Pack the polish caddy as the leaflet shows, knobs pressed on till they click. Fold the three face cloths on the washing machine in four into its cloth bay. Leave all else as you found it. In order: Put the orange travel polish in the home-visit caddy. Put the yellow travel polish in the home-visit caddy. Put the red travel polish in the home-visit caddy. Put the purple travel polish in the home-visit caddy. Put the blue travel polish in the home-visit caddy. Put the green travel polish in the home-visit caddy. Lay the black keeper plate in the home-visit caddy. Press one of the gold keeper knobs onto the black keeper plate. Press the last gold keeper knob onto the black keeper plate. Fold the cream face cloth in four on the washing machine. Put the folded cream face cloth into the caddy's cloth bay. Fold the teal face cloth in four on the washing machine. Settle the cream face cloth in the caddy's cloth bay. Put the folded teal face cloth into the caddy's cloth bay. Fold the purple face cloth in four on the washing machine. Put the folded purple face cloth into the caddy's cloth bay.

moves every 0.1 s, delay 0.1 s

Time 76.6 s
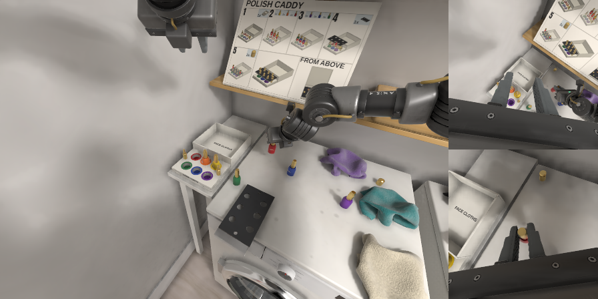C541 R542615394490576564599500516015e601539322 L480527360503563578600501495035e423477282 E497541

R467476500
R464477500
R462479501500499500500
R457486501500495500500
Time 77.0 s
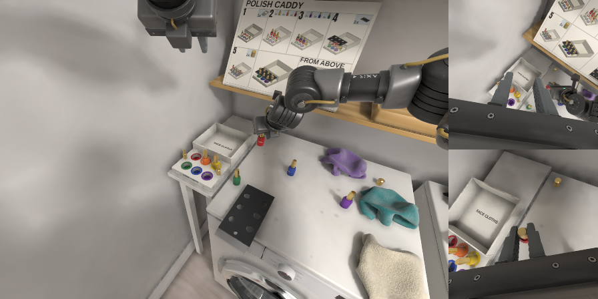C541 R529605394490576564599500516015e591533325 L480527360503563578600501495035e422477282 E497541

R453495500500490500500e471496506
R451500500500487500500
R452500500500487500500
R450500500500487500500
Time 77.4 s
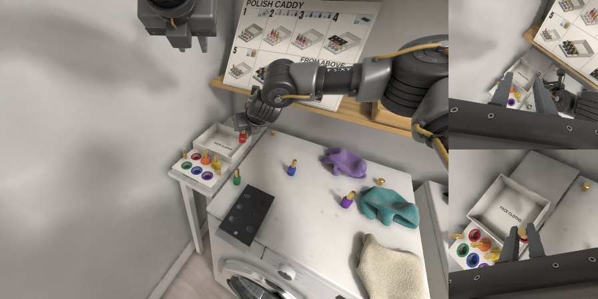C541 R511603394482577562596500528015e579530328 L480527360503563578600501495035e423477282 E497541

R450500499501486500500
R451500499501486500500
R451500499500487500500
R451500499500487500500
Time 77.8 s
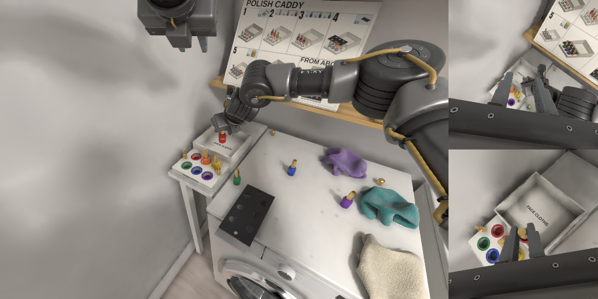C541 R491603394471577557589500546015e567533330 L480526360503563578600501495035e423477282 E497541

R450500499500487500500
R451500499500487501500e466503499
R454501499500487501500e468504498
R470506499
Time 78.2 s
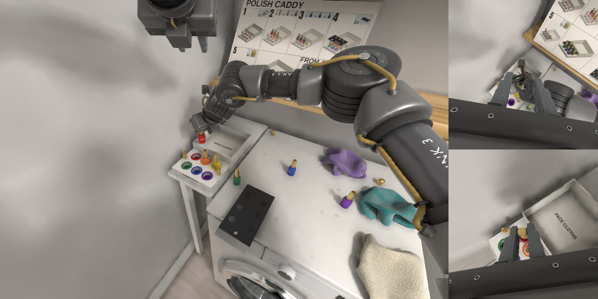C541 R471604393461577551579500561015e553535330 L480527360503563578600501495035e423477282 E497541

R488513499501497500500
R499516500
R502517500
R502517500
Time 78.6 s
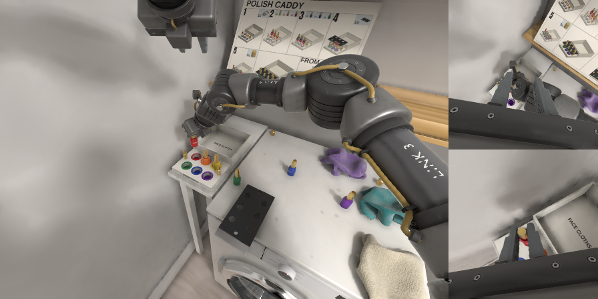C541 R466609393458576549576500565015e547538330 L480527360503563578600501495035e422477282 E497541

R500517500
R500516500
R500517500
R501516500
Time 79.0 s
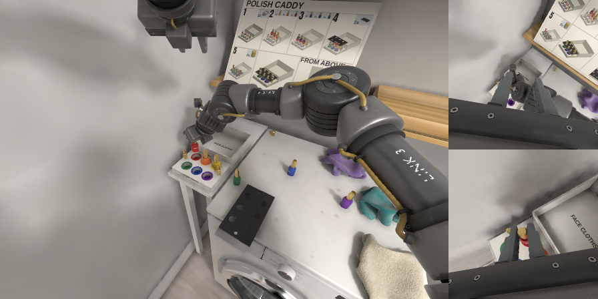C541 R466615393458576549576500565015e547543331 L480527360503563578600501495035e423477282 E497541

R500516499
R500510499
R500504500
hold
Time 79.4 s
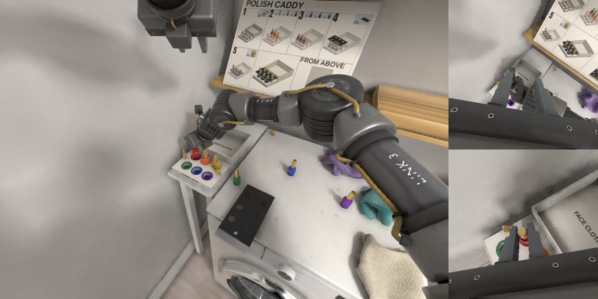C541 R466621393458576549576500565015e547547331 L480527360503563578600501495035e422477282 E497541

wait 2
R500502500
R500504500
R500506500
R500506500
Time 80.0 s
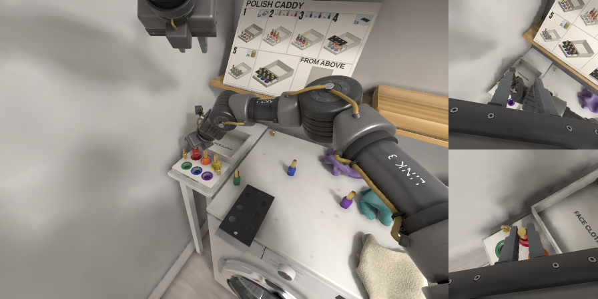C541 R466622393458576549576500565015e547548331 L480527360503563578600501495035e422477282 E497541

R500507500
R500506500
R500506500
R500506499
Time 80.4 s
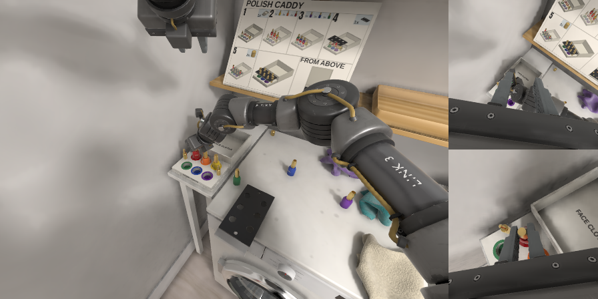C541 R466624393458576549576500565015e547549332 L480527360503563578600501495035e422477282 E497541

R500507499
R500507499
hold
R500501500
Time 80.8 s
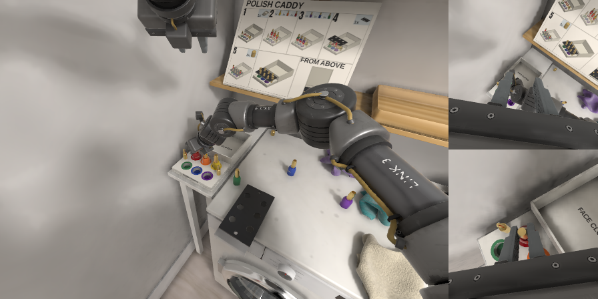C541 R466627393458576549576500565015e546551332 L480527360503563578600501495035e422477282 E497541

hold
hold
R500499500500500500518
hold
hold
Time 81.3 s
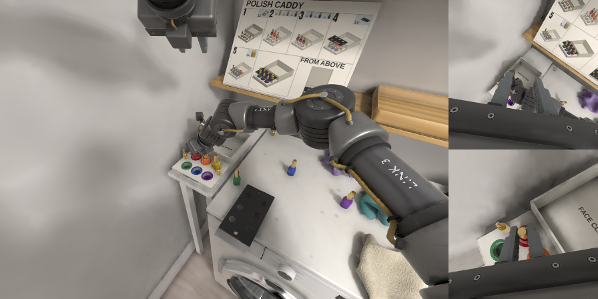C541 R466627393458576549576500565017e546552332 L480527360503563578600501495035e422477282 E497541

hold
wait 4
R500495499
R500489499
R500485500
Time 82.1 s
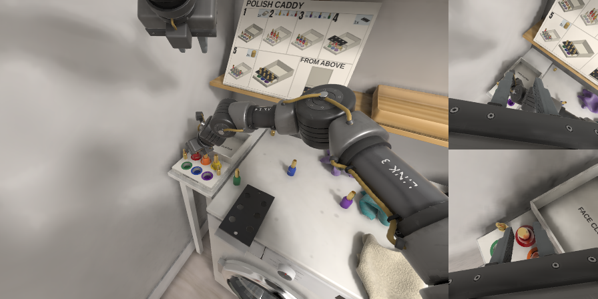C541 R466627393458576549576500565033e547551332 L480527360503563578600501495035e422477282 E497541

R500485500
R500485500
R502484500
R510482496
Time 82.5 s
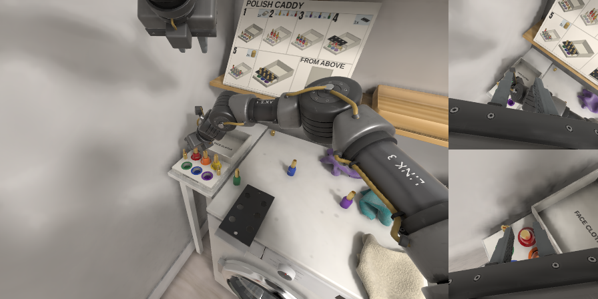C541 R466621393458576549576500565033e547547331 L480527360503563578600501495035e422477282 E497541

R520480492
R525478489
R528480488
R533487487499503500500
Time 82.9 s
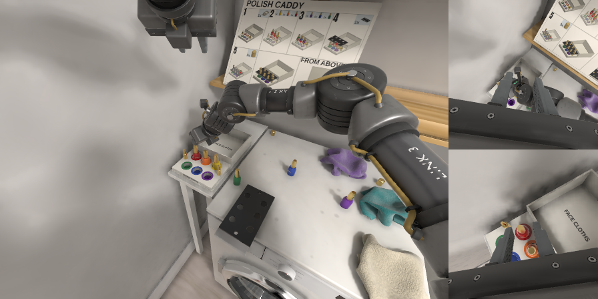C541 R472613390458576550576500565033e555541331 L480527360503563578600501495035e423477282 E497541

R539496485498506499503e534488497
R543502483497508499500e534490496
R544502482498508499500e535492495
R544502482498508499500e534493494
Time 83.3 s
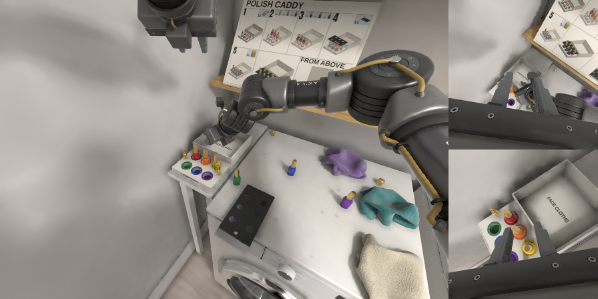C541 R487610385462577551580500559036e569536330 L480527360503563578600501495035e423477282 E497541

R544502482498509499503e533494493
R545502482498509499500e534493491
R544502483498508499500e533493490
R544502483498508499500
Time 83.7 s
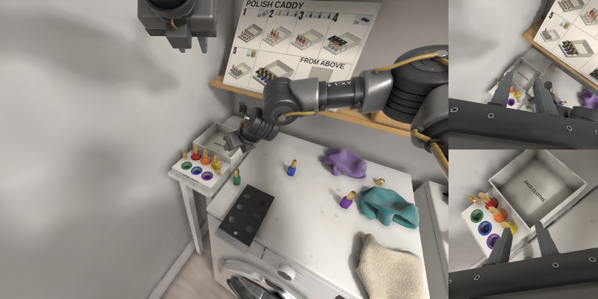C541 R504611378469579553587501550039e582534328 L480527360503563578600501495035e422477282 E497541

R544503482498509499500
R544502482498509499500
R544502482498508499504
R544502482498508499500
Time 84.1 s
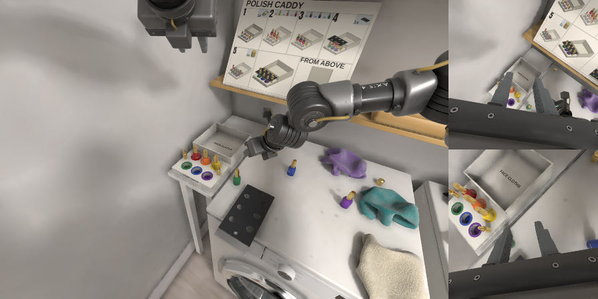C541 R522612371476580555592501539039e595532323 L480527360503563578600501495035e422477282 E497541

R544502482498508499506e529496484
R544502482498509500500e529495482
R544502482498509499500
R544502482498509499500
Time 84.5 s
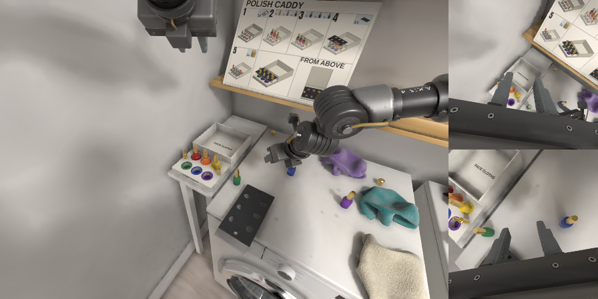C541 R540612364483582555596501528045e608530317 L480527360503563578600501495035e422477282 E497541

R544502482498508499500
R544502482498508499500
R544502482498508499504
R543502482498509499500e530502474
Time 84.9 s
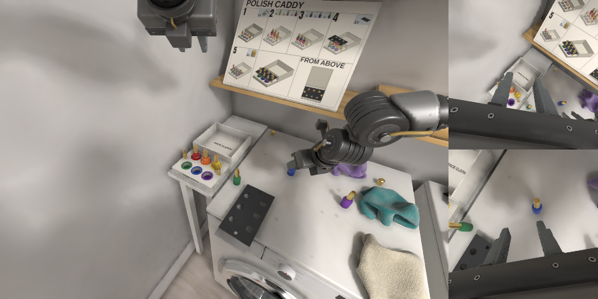C541 R558613357490583555599501517045e620531308 L480526360503563578600501495035e422477282 E497541

R543502482498509499505e528502473
R544502482498509499500e529504470
R544503482498508499500e529509468
R542507483e530515464
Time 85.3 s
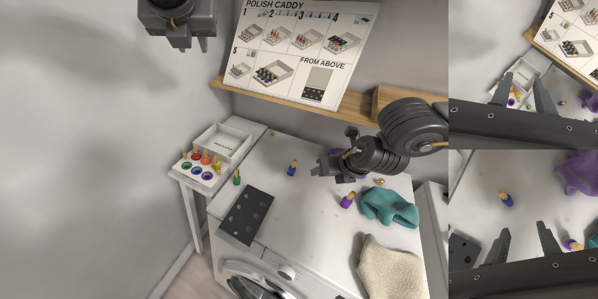C541 R575614350497585553600500505045e632533297 L480527360503563578600501495035e422477282 E497541

R541513483499502500500e532521459
R539515483
R536515485
R524514490
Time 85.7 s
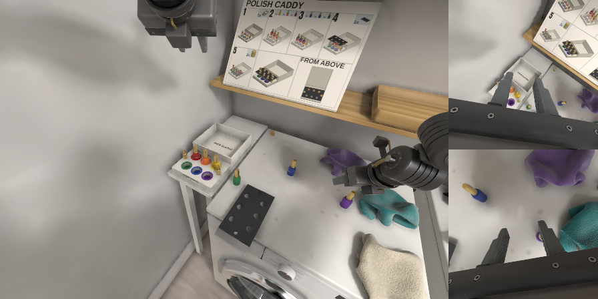C541 R591618343499585552600500501050e644540282 L480527360503563578600501495035e422477282 E497541

R510512496
R501511500
R499511501
R499511500
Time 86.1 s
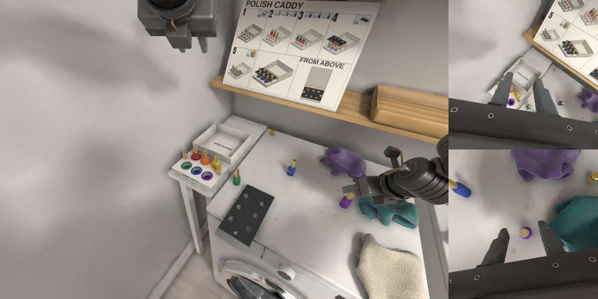C541 R598623341499585552600500501050e649546274 L480527360503563578600501495035e422477282 E497541

R500510500
R500510500
R500510500e500508503
R499507500e500507502
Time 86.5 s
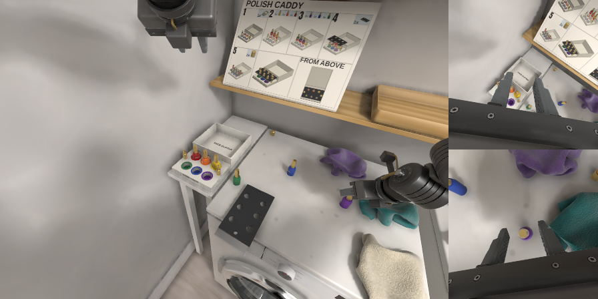C541 R597628341499585552600500501050e649548275 L480527360503563578600501495035e422477282 E497541

Re501506500
hold
hold
hold
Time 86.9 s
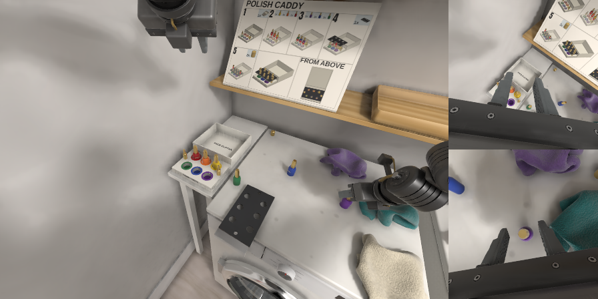C541 R597630341499585552600500501050e649551275 L480527360503563578600501495035e422477282 E497541

R500500500500500500484
hold
hold
hold
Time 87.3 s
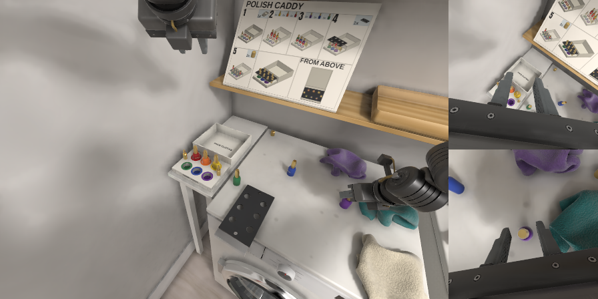C541 R597630341499585552600500501036e649551275 L480527360503563578600501495035e422477282 E497541

R500499499500500500487
hold
hold
R500500500
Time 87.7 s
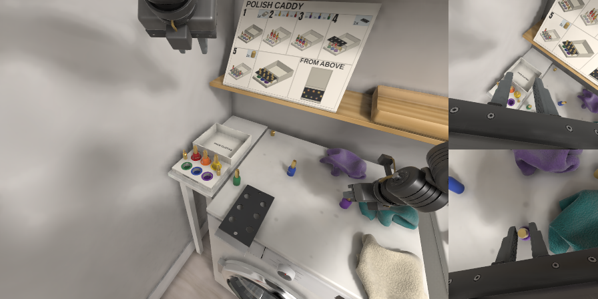C541 R597630341499585552600500501021e649551275 L480527360503563578600501495035e422477282 E497541

R500500500500500500496
hold
R500500500500500500495
hold
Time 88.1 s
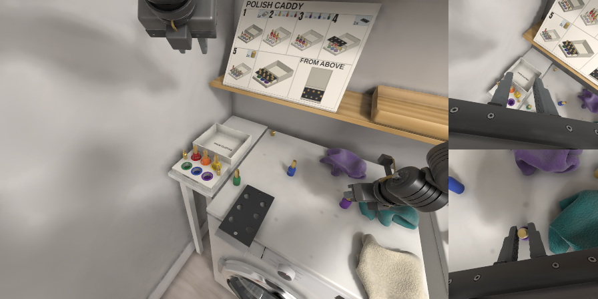C541 R597630341499585552600500501015e649551275 L480527360503563578600501495035e422477282 E497541

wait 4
R500494500 Le500505498
R500488500
R500484500
R497482500
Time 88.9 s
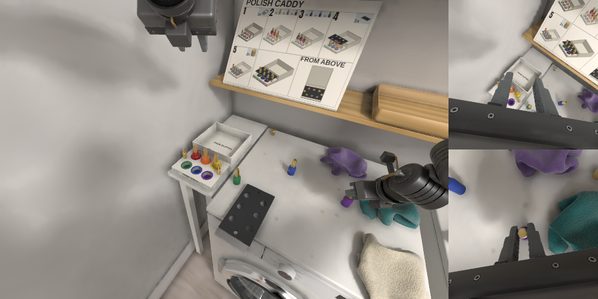C541 R598626340499585552600500501015e649550274 L480526360503563578600501495035e422477282 E497541

R486479503
R473475507
R465472509
R463472509
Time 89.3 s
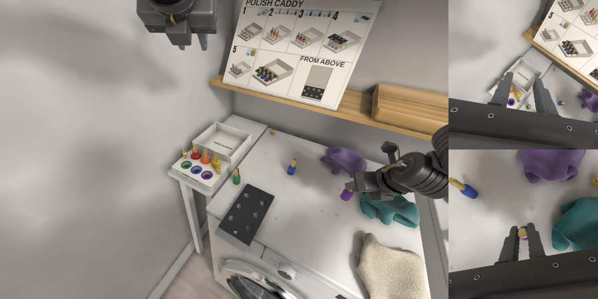C541 R592618342499585552600500501015e646545280 L480525360503563578600501495035e422477282 E497541

R464476508e469468536
R465481508e467469534
R465484508e464466531
R465486508e463467527
